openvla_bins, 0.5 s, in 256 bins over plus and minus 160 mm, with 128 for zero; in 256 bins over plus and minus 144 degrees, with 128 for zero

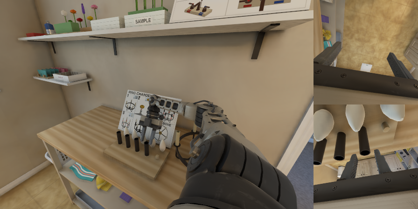R -53 186 643, -24 97 -5, 88 19 -43, 40. L -347 46 39, 0 91 41, -47 36 -81, 110. Base. Head -62 24. Camera 1385, 0 -91 -41

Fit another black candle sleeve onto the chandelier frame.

128 146 136 128 128 128 93 128 128 128 128 128 128 255 128 128 128 128 128
